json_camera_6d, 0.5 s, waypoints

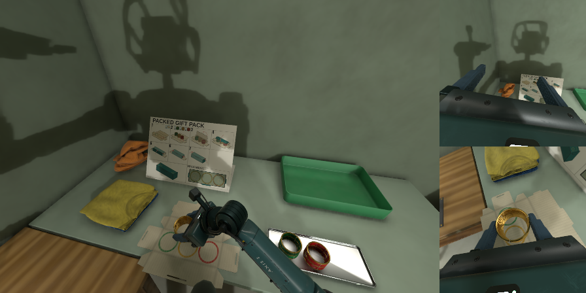R -112 251 519, -67 40 62, 40 -51 76, 65. L -460 -152 165, 6 -46 88, 97 23 5, 110. Base. Head -5 34. Camera 597, 0 -82 -57
{"right": {"position": [-0.112, 0.251, 0.519], "rotation": [-0.624, -0.760, -0.183, 0.397, -0.510, 0.763], "gripper": 0.065}, "left": {"position": [-0.460, -0.152, 0.165], "rotation": [0.223, -0.858, -0.463, 0.973, 0.225, 0.051], "gripper": 0.110}, "base": [0.000, 0.000, 0.000], "head": [-0.081, 0.602]}

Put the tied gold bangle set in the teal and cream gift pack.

{"right": {"position": [-0.108, 0.300, 0.533], "rotation": [-0.624, -0.760, -0.183, 0.397, -0.510, 0.763], "gripper": 0.061}, "left": {"position": [-0.460, -0.152, 0.165], "rotation": [0.223, -0.858, -0.463, 0.973, 0.225, 0.051], "gripper": 0.110}, "base": [0.000, 0.000, 0.000], "head": [-0.081, 0.602]}
